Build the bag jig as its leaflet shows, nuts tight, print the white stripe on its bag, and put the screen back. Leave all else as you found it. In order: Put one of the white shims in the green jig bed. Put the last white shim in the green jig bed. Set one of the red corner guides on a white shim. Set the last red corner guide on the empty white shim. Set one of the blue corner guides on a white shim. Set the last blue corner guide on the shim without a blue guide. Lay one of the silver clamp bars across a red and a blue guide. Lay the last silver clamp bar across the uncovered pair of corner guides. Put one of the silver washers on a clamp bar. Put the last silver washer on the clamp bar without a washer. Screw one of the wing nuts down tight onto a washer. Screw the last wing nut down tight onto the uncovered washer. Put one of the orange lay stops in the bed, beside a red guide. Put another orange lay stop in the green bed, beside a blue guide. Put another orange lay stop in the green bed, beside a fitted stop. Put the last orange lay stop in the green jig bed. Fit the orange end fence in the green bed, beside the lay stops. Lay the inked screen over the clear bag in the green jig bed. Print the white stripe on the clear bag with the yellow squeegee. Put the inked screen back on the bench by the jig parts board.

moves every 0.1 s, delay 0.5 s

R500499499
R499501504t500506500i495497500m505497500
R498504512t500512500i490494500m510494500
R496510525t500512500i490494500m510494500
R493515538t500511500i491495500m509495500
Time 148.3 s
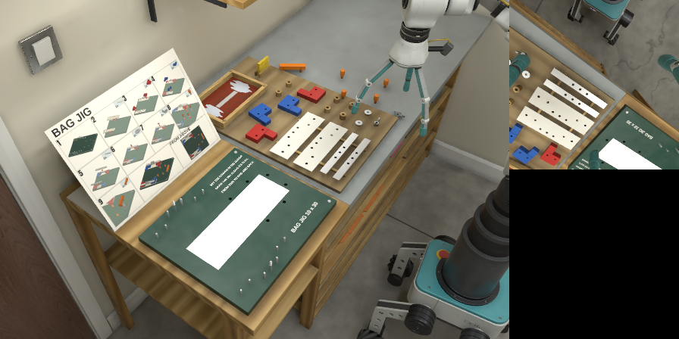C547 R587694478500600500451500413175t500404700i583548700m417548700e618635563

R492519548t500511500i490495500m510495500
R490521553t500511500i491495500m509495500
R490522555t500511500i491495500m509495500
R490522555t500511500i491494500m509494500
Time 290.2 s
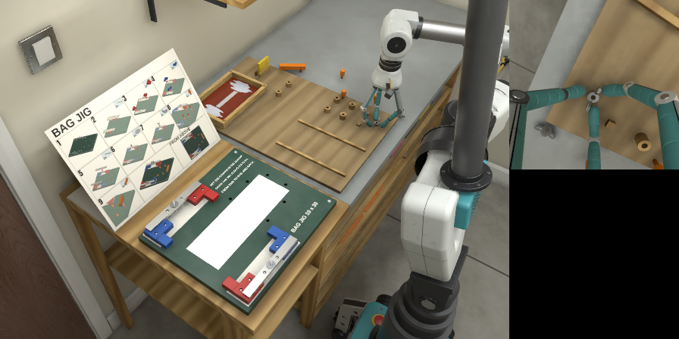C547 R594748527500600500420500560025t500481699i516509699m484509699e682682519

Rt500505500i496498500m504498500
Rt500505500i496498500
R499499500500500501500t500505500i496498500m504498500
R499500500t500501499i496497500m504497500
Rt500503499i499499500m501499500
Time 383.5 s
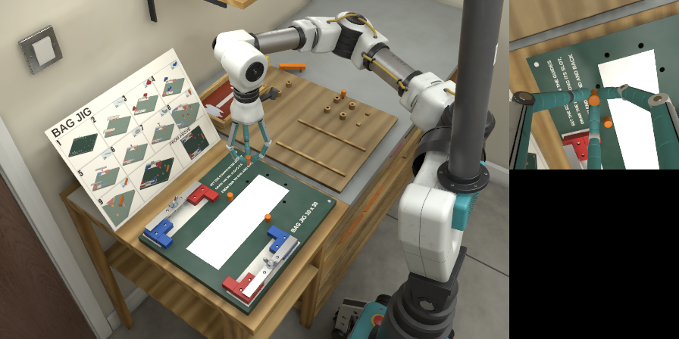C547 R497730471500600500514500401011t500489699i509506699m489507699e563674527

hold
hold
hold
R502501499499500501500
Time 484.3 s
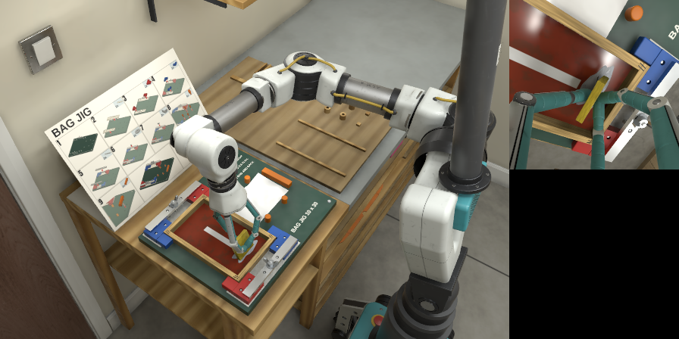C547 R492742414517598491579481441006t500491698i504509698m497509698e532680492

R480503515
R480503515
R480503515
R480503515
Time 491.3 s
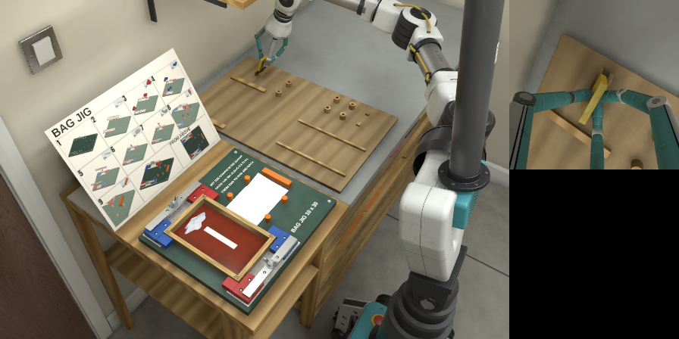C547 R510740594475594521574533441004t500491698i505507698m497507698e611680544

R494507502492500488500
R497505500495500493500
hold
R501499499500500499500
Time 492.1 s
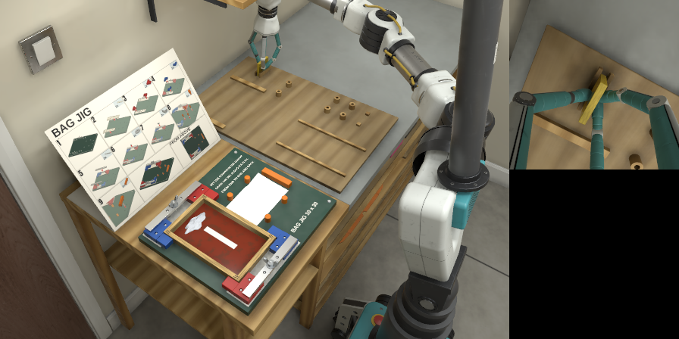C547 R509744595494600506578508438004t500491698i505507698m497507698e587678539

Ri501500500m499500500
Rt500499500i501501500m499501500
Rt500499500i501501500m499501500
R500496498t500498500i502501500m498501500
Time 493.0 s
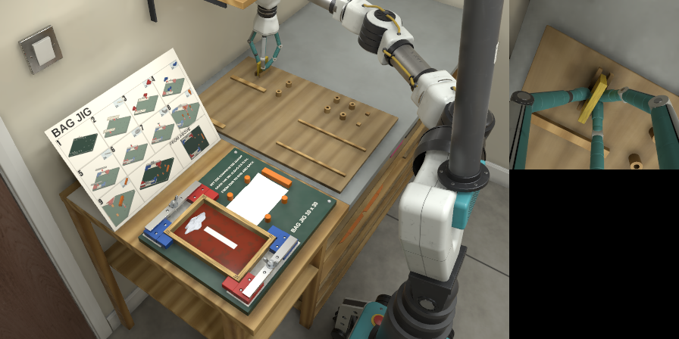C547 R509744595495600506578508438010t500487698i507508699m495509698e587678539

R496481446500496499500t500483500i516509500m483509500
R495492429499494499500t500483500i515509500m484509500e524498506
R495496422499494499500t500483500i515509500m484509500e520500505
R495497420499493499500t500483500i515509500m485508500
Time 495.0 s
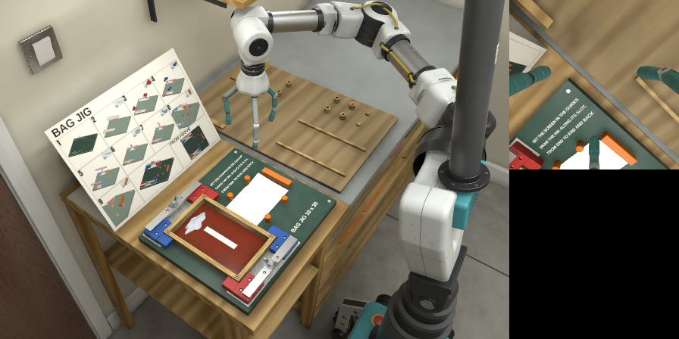C547 R499731499497600503593504463124t500431700i559534700m441534700e580671535

R479498424499493500500e454494456
R478498424499493499500
R479499424499493499500
R478500426499493500500
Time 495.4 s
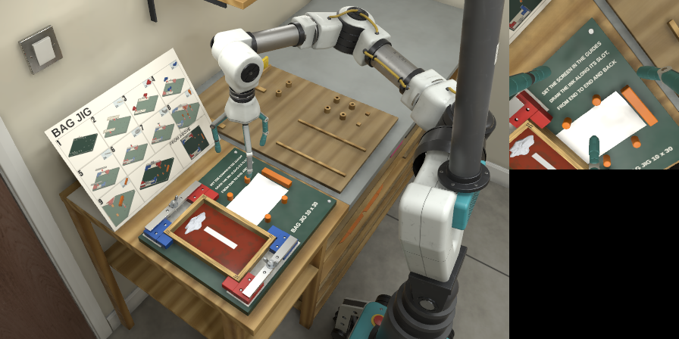C547 R493731473499600502596502471124t500431700i559534700m441534700e563670526

R480500430499493500500
R485504444499495501500
R490507462499496501500
R495507481
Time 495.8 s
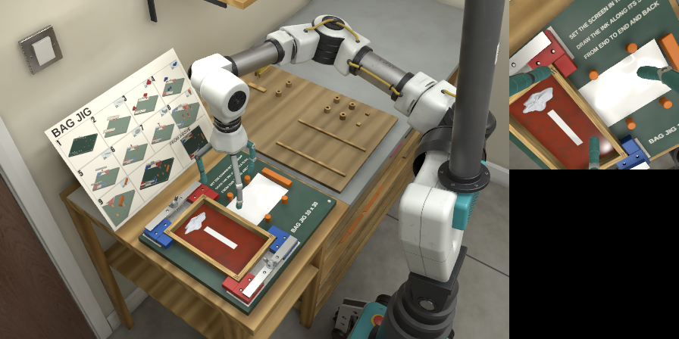C547 R485730444500600501598501480124t500431700i559534700m441534700e542667506

hold
R500501498
hold
hold
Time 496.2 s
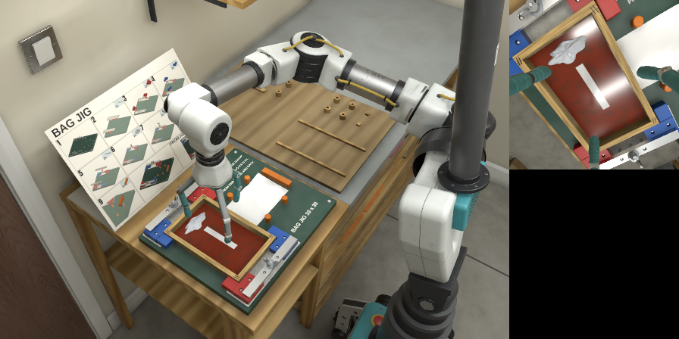C547 R478731421500600500599500487124t500431700i559534700m441534700e532668490

hold
hold
R501499499
hold
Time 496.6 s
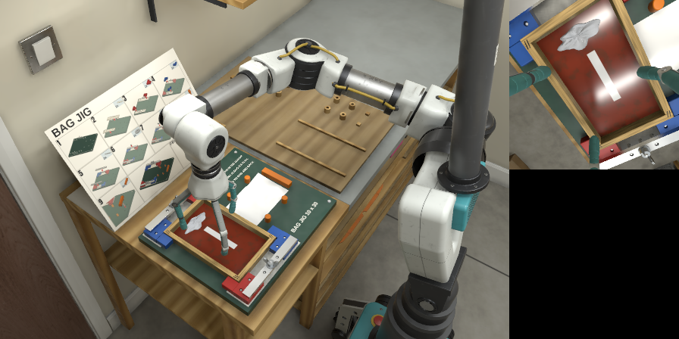C547 R477733418499600500599501489124t500431700i559534700m441534700e531668489

R501500500
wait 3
R500505498
R500512498500500499500
R500519498
R499520498
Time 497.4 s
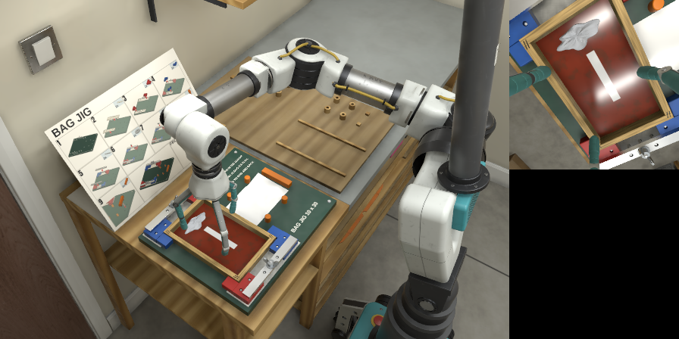C547 R477733418499600500599501489124t500431700i559534700m441534700e532669489

R500519498
R500517498
R501515499
R500512499
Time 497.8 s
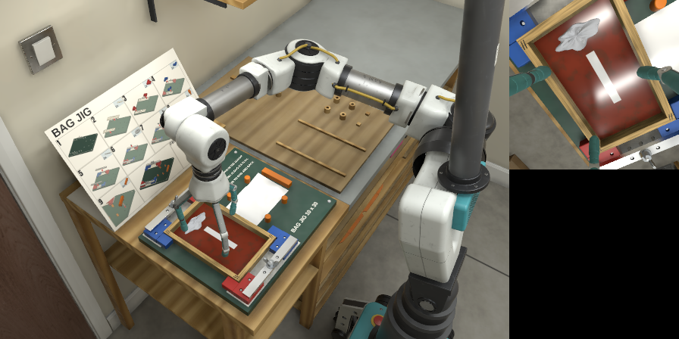C547 R477737418500600500599500489124t500431700i559534700m441534700e531670489

hold
hold
hold
R501499499t500497500i504502500m497502500
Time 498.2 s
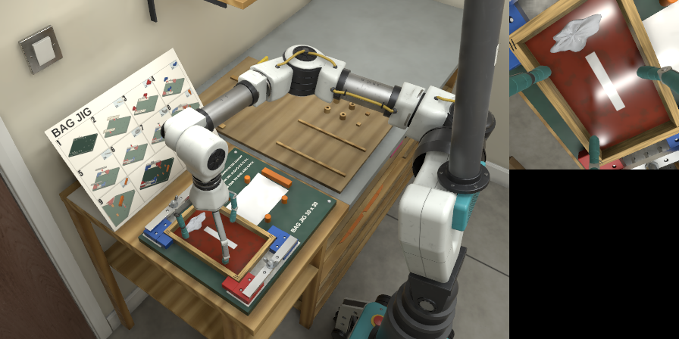C547 R477743418500600500599500489124t500431700i559534700m441534700e531674489

Rt500491500i508505500m492504500
hold
Ri505503500
Ri506503499m496501500
Rt500497499i507504498m496501499
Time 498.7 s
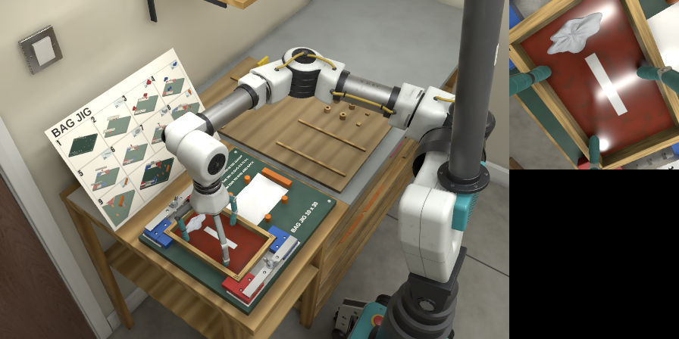C547 R477745418500600500599500489124t500431700i559534700m441534700e531675489

Ri508504498m496501499
R501497499t500496499i509505498m496501499
R501493499i510506498m495501499
R501489499i511506498
R501487498t500496499i512507497m494501499
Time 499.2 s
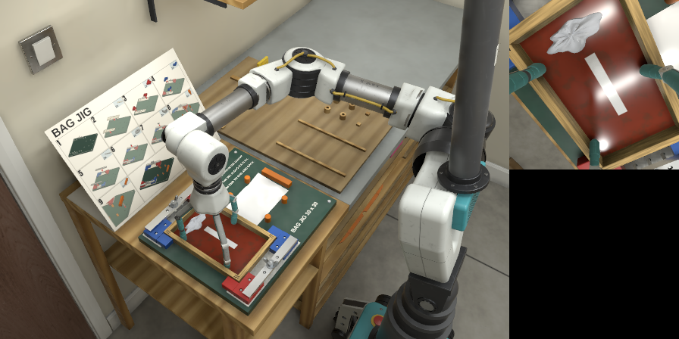C547 R477745418500600500599500489136t500424700i562536700m435538700e531675489

R501484498i513507497
R501482498i514508497m493501499
R500479499t500495499i515509496
R500480499t500495500m492500499
R500485499i516510496m492500499
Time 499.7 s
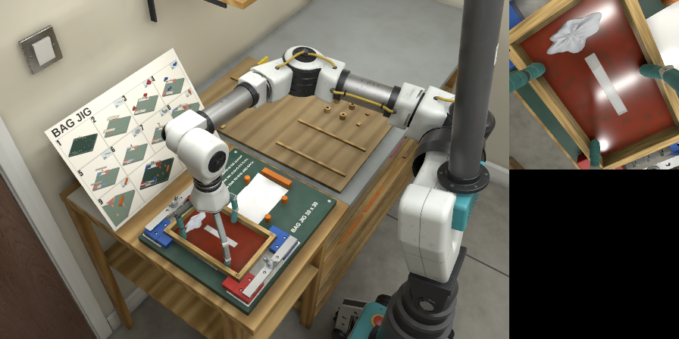C547 R478742418500600499599500489137t500424700i563536700m435539700e531674489

Ri517510495m491500498
Ri519511495
Rm491499498
Rt500496499i521512495m490499498
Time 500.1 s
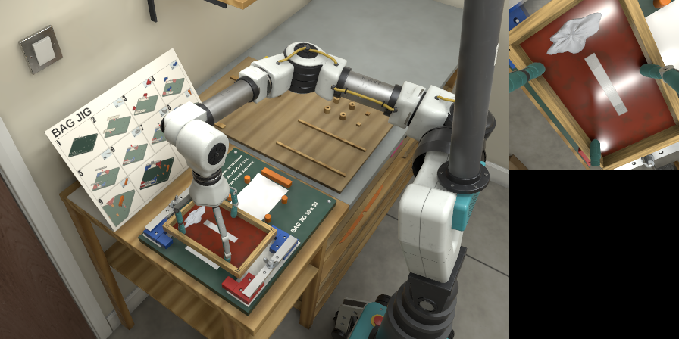C547 R478737418500600499599500489137t500423699i563536700m435540700e531671489

R501498499i522512494
R503493503i522513494
R506488510500499499500t500495498i523513493m489498498
R514488527500497500500i524514493
R522492544500495500500i525514493m488498498
R530497559500493500500i526514492
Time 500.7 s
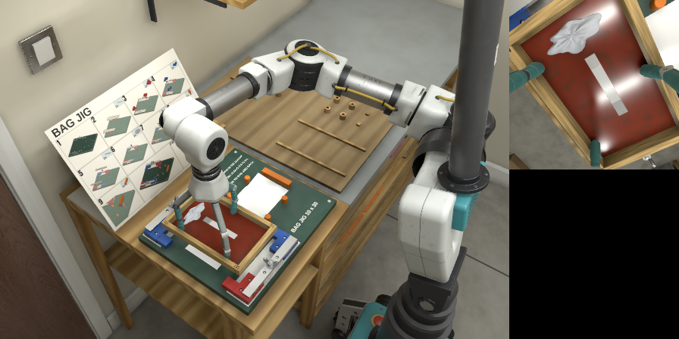C547 R477735418500600499599500489138t500423700i562536700m435540700e531669489

R533498567500492499500i527515492m488497498
R535498569500491499500i528515491m487497497
R535498569500491499500i529516491
R535499569501491499500i530516490
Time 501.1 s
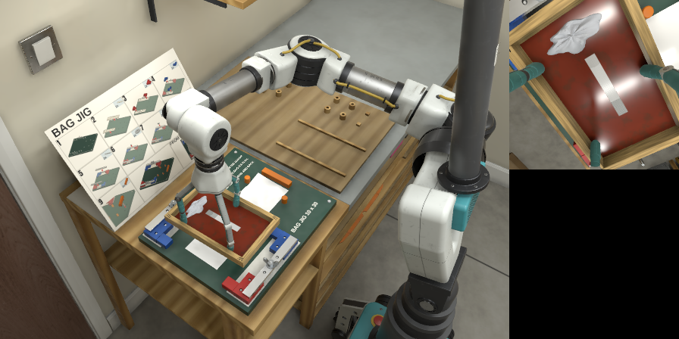C547 R481732426500600499600500492138t500423699i562536700m435540700e536668496

R534499569501491499500i531517490m486497498
R532499569501490500500i532517490
R531498570500489500500i533518489m485496498
R528498571500488500500t500494500i534518489e558505531
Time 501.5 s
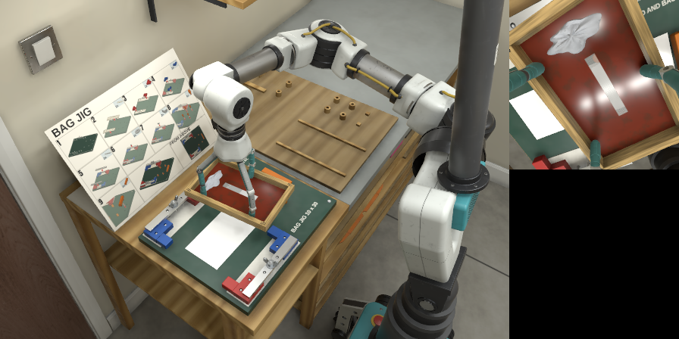C547 R493731450500600499600500502138t500423699i562536700m435540699e551670516

R524498572500486499500i535519489m484496498e556504526
R518498573501482499500i536519488
R512498575501479500500i537520488
R504498574501475500500t500494498i537520487m483495497
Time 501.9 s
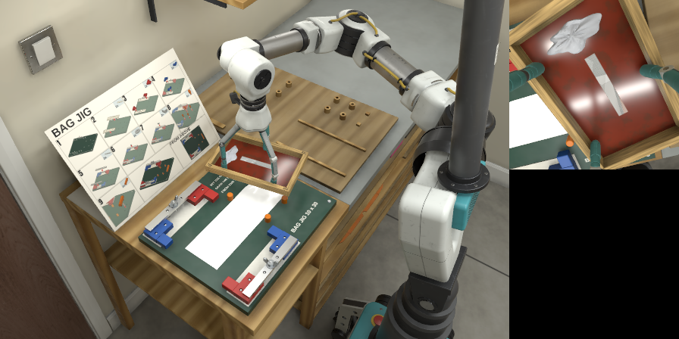C547 R503732471500600499599500512138t500423699i562536700m435540699e566672528

R497498572501472500500i538521486
R487499566501469500500i539521486m482495496
R480499559500468500500
R473499551500467500500i540522485m481495496
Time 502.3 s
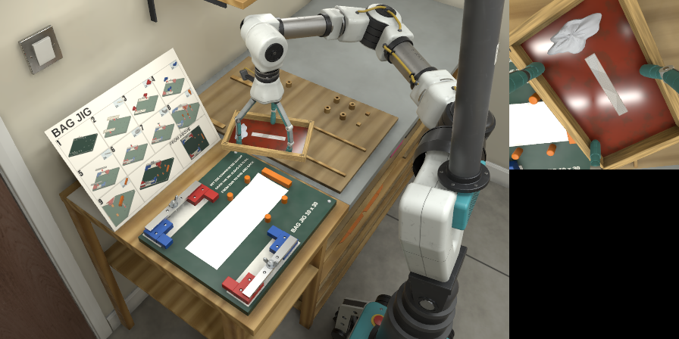C547 R511731497501600499595500530138t500423700i563536700m435540700e585674538

R469498545501468500500m481494496
R466498541501468501500i541522484
R465497540501468501500m480494496
R465498540501467501500
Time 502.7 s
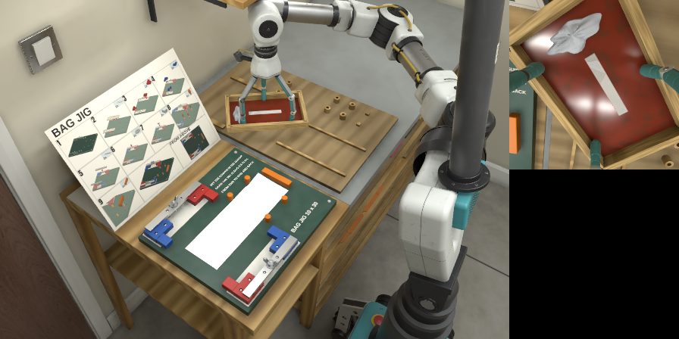C547 R508731524501600498578500563138t500423700i563536700m435540700e593676541

R466499539501468501500m479494496
R471504532501473501500
R478509524501480501500
R488515513501488501500m479494496
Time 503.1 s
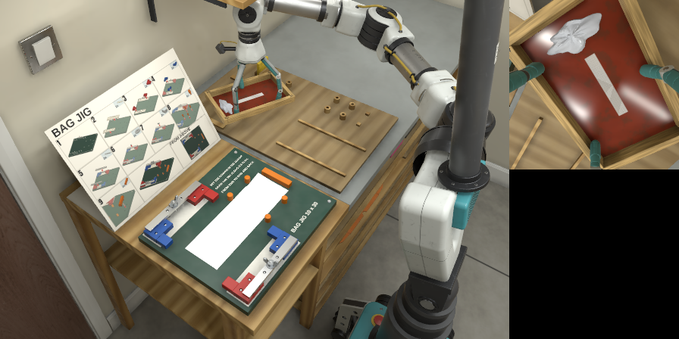C547 R497732540502600498548501588138t500423700i562536700m435540700e583675537

R495519506i542522484
R500520501m478494495
R501518499
R501512498
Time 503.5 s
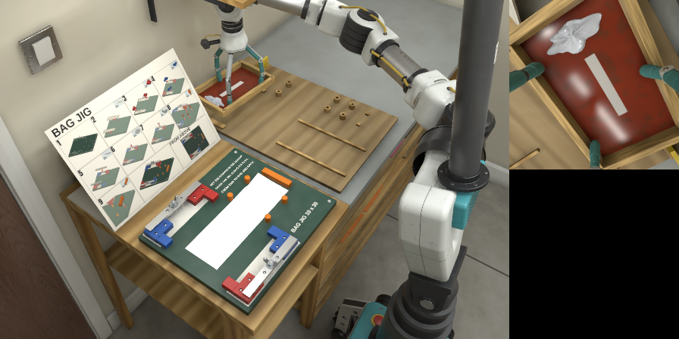C547 R487732551502600498519501598138t500422700i562536700m434539700e573674533

Rm477494495
hold
hold
hold
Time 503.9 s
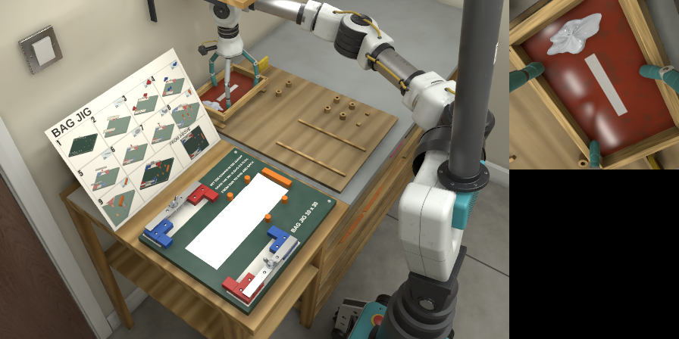C547 R485740554502600499512501599138t500422699i562536700m434539700e570677531

Rm477494495
R500497498
Rm476494495
R501496498
R501497498i543521484
Rm476495495
Ri544521484
Rt500495499
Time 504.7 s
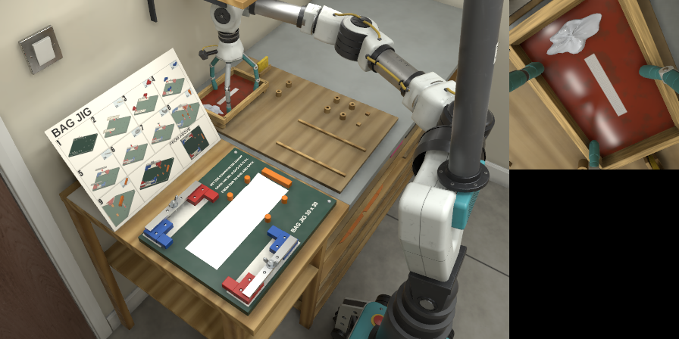C547 R485742554501600499512501599138t500422699i561536700m434538700e570678532

R500499498
R500501498500499501500
R500504498i544520484
R500505499501499501500
R500505498501499501500
R499505498t500496499m475496494
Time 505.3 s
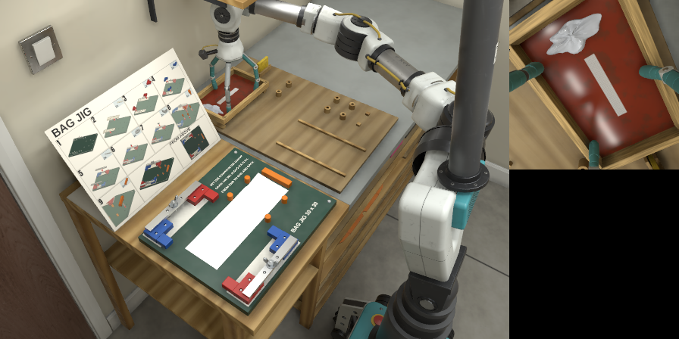C547 R485742554501600499512501599138t500422699i561536700m433538700e570678532

R500504498
hold
hold
R500499498
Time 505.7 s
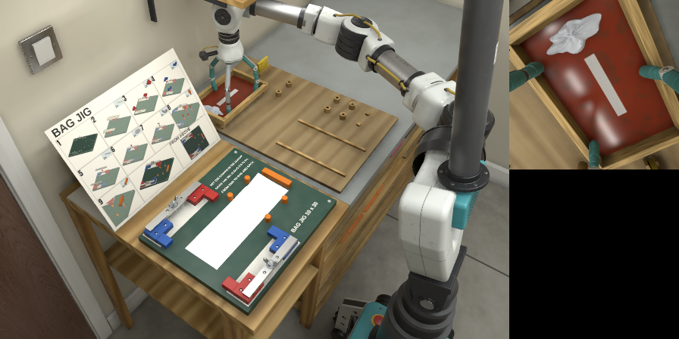C547 R484743554501600499511501599138t500422699i561536700m434538700e571679532

Rm474496494
hold
Ri545520484
Ri545519484m474497494
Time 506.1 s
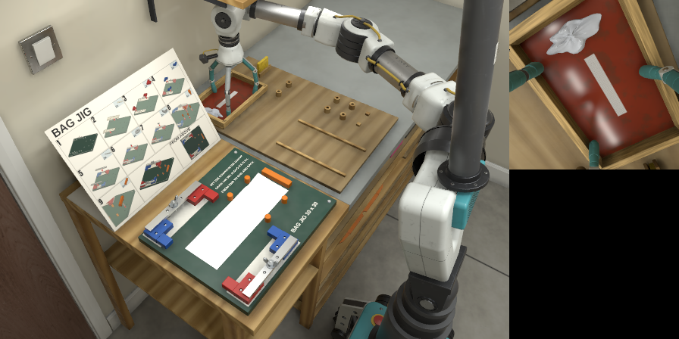C547 R484745554500600500511500599138t500422699i561536700m434538700e571680532

R501500499
Rt500497500
Rm473497494
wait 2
R500499498t500500499i521508494m488497497
Rt500507499i503500498m503496499
Rt500512500i499498499m508495500
Rt500506500i496497500m505497500
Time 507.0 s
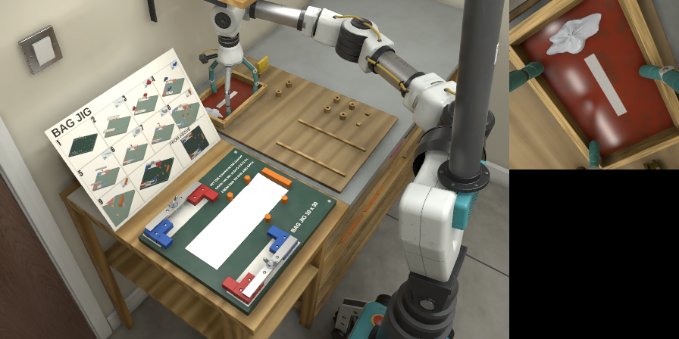C547 R484745554500600500511500599138t500422700i561536700m434538700e571680532

R501497499t500505501m506498501
R501496499t500517501i478488501m520489501
R501488499t500502500i499500500m502499500
R501479498
R503469496
R508466493
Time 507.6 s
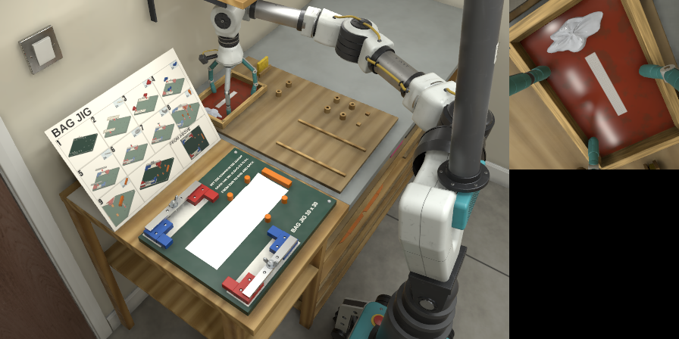C547 R484745553500600500511500599125t500431699i559534699m440534699e571680532

R523470482
R540480469e543494519
R555489459
R559495456
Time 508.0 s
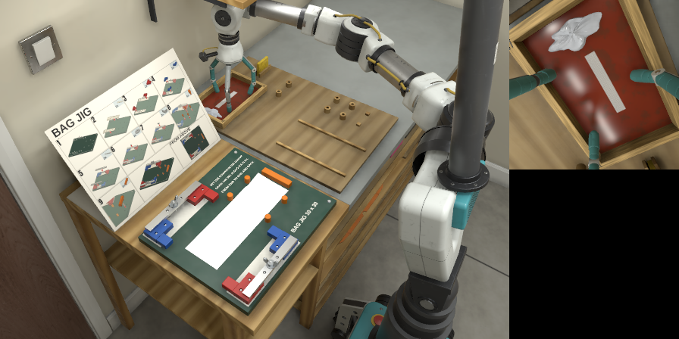C547 R484742554500600500511500599114t500436700i554531700m445531700e571679532

R551499462
R538500471
R522499482
hold
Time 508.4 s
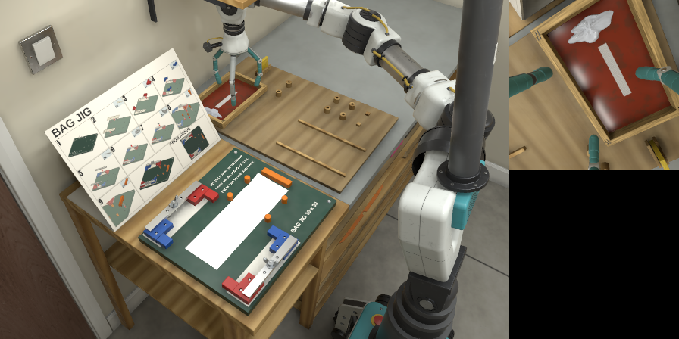C547 R492732547499600500511500599120t500434699i557533699m442533700e583674537

hold
hold
hold
hold
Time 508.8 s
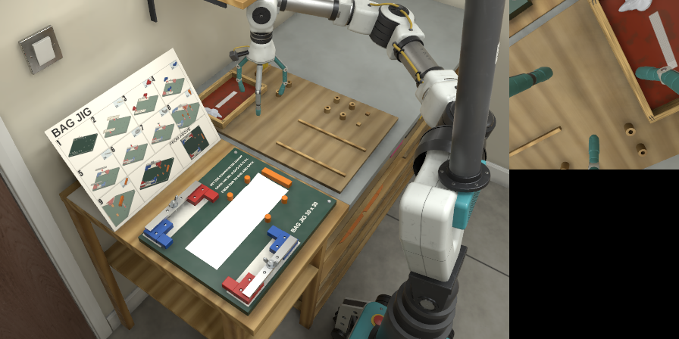C547 R509732536499600501511499599120t500434699i557533699m442533700e597676542

hold
hold
hold
hold
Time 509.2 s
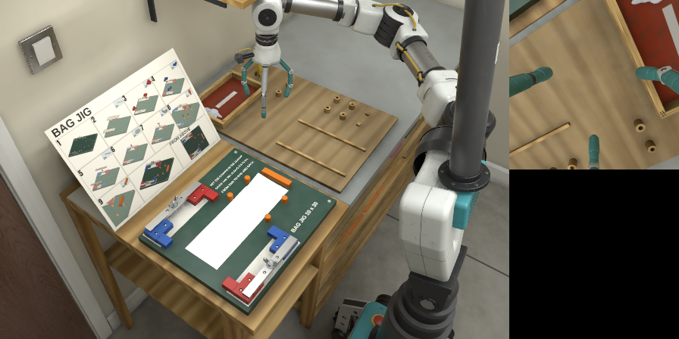C547 R510732534500600500511500599120t500434699i557533699m442533700e598676542

hold
hold
hold
hold
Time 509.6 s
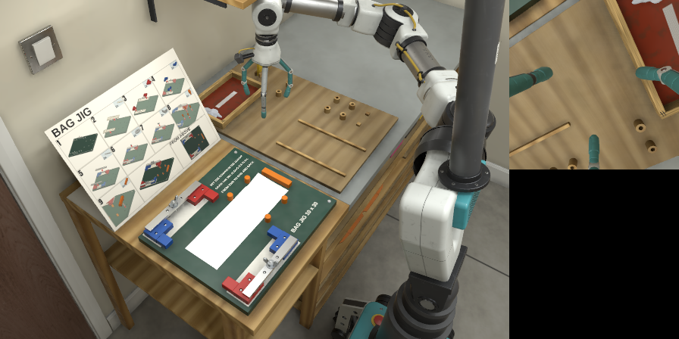C547 R510732534500600500511500599120t500434699i557533699m442533700e598676542

hold
hold
hold
hold
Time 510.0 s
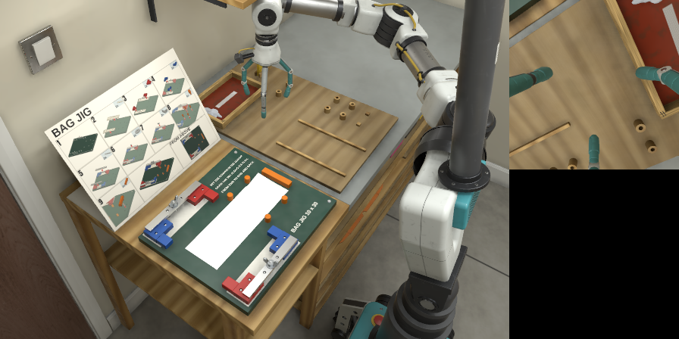C547 R510732534500600500511500599120t500434699i557533699m442533700e597676542

done
